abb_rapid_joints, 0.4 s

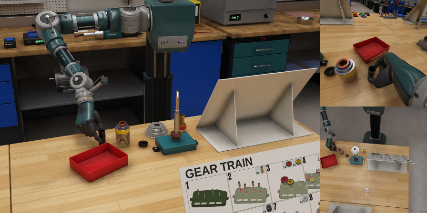R joints 74 90 -108 114 27 -22 104, 472 -345 895, 23 44 -87, 89 -45 1, 11, tips 16 29 124, 16 64 125, 6 45 63, -10 43 56, -22 42 51. Torso joints 735. Base. Camera 1737 -421 1583, -89 21 -41, 22 97 1
MoveAbsJ [73.8,89.8,-107.5,114.0,27.2,-21.6,104.0], vmax, fine, tool0;
g_MoveTo 10.8;
Set_thumb [15.7,28.8,124.2];
Set_index [15.8,63.8,124.9];
Set_middle [6.5,45.3,63.0];
Set_ring [-9.8,42.8,55.9];
Set_little [-21.8,41.6,50.6];
Set_torso [734.9];
Set_base [0.0,0.0,0.0];

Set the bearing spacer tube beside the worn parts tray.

MoveAbsJ [73.7,89.7,-107.6,114.0,26.9,-21.7,104.3], vmax, fine, tool0;
g_MoveTo 16.7;
Set_thumb [15.5,22.9,124.3];
Set_index [15.7,69.5,125.1];
Set_middle [6.5,44.9,64.1];
Set_ring [-9.8,41.4,55.9];
Set_little [-21.4,41.6,50.5];
